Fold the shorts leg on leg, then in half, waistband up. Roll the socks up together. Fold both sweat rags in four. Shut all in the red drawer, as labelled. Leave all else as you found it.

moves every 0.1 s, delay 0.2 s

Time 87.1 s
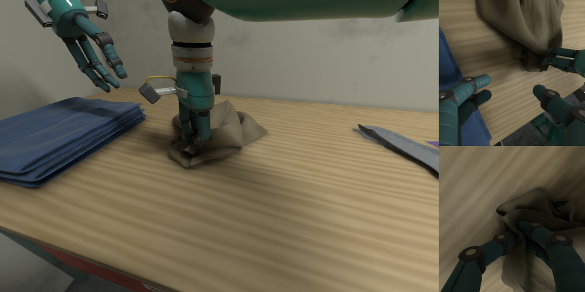C535 R490546320497600506451493587000t500500644i512512648m488518644e553486272 L446519338544589491574458448056t500537645i512464647m488464647e379460281 E515535

R505482499501495497500
R507480498501493497500
R509478497501493496500
R512477497501493496500
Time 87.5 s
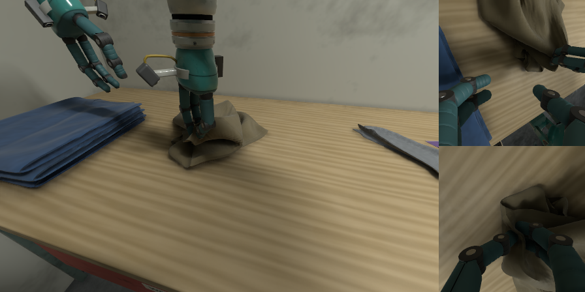C535 R492539319499600506448494585000t500501644i512512648m488518644e554482273 L446519338544589491574458448056t500537645i512464647m488464647e378460281 E515535

R513475497501492496500
R514474497501493496500
R514474496501493496500
R515474496500492496500e512481500
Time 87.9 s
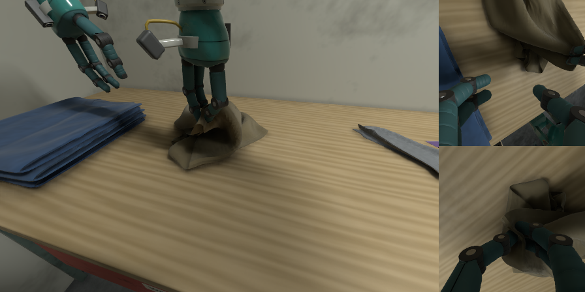C535 R497529318504600508438496578000t500501644i512512648m488518644e558476274 L446519338544589491574458448056t500537645i512464647m488464647e379461281 E515535

R515473496501492496500
R515474496501493496500
R514475497501493496500e511478499
R514475498503493495500e511472498
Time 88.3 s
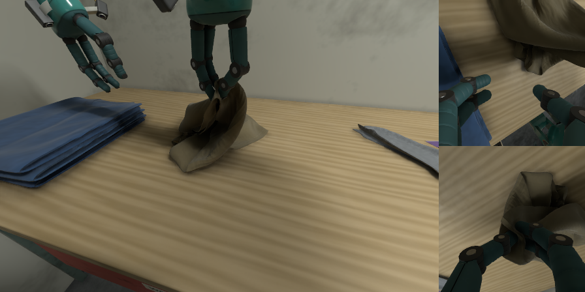C535 R503517316508599511429498571000t500501644i512512648m488518644e563469274 L446519338544589491574458448056t500537645i512464647m488464647e379460281 E515535

R513475497505493495500e511475496
R512475497506494495500m500485494e512479495
R513476499507494495500e512476495
R513477500507494495500e513473493 L500502499500500500500
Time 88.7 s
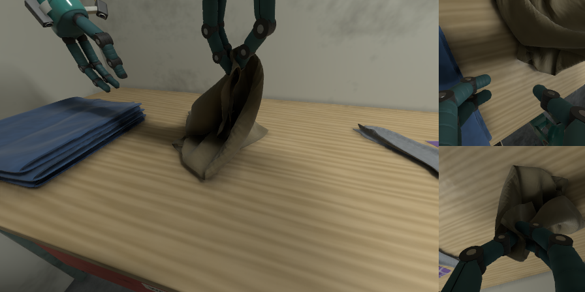C535 R509506315514598517422500563000t500501644i512512648m488518644e568458273 L446518338544589491574458448056t500537645i512464647m488464647e378460281 E515535

R513476500507494495500e512476492
R513476500507493495500e512481492 L499499500
R514477501507493495500e513485493
R514476502507494496500e513486492
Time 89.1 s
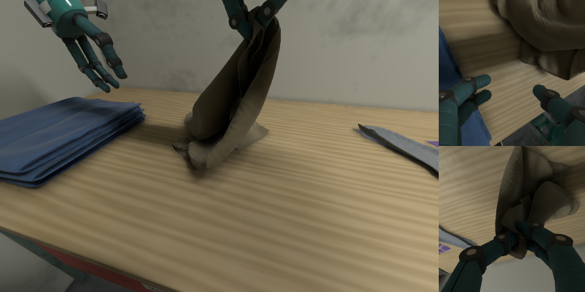C535 R515495315518594529416500555000t500501643i512512648m488518644e573448270 L446518338545589492574458448056t500537645i512464647m488464647e378460281 E515535

R513477502507494496500e512486492
R511480501506495496500
R508488501504496497500
R504492501503498498500
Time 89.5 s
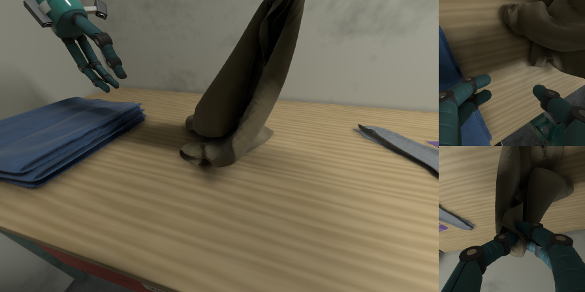C535 R521485316521589540411500546000t500501643i512512648m488518644e578441267 L446518338545589492574458448056t500537645i512464647m488464647e378460280 E515535

hold
hold
hold
hold
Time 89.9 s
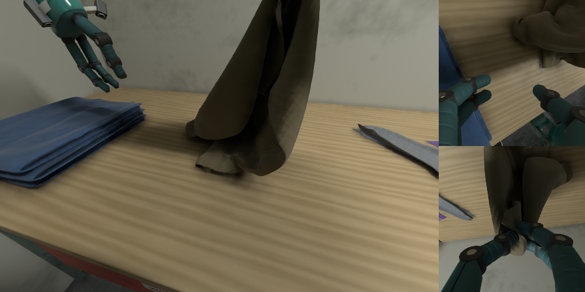C535 R523481316522587545410501543000t500502643i512512648m488518644e580439266 L446519338544589492574458448056t500537645i512464647m488464647e378460281 E515535

hold
hold
E500499
E493485
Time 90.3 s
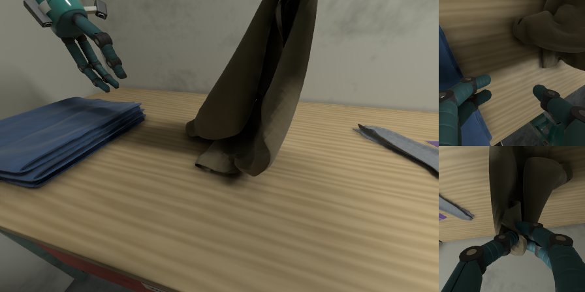C535 R523481316522587545410501543000t500502643i512512648m488518644e580439266 L446519338544589492574458448056t500537645i512464647m488464647e378460281 E515535

E480460
E467435
E462425
E469438
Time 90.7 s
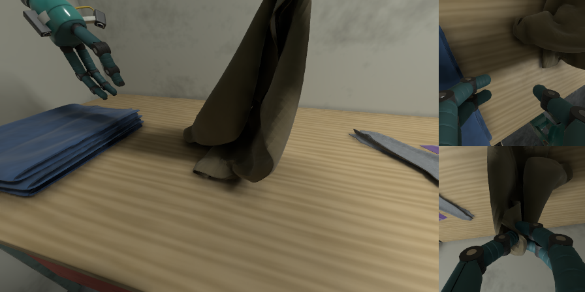C533 R522482315521587545409501541000t500502643i512512648m488518644e580440266 L444519335545589493576458450056t500537645i512464647m488464647e378461276 E513532

hold
hold
hold
hold
